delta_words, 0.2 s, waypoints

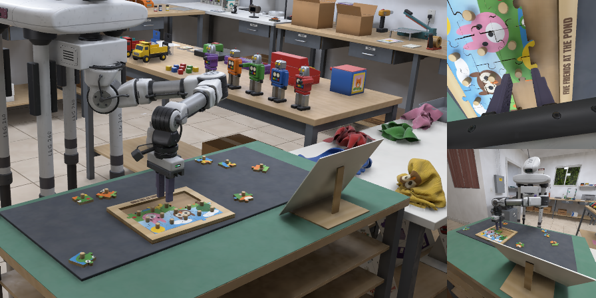R -130 692 1555, 1 100 0, -67 0 74, 30. Base. Camera 750, 2 33 94, 100 -5 0

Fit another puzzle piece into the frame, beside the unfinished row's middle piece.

R left 26 up 10 away 13 ccw 1 B500500500
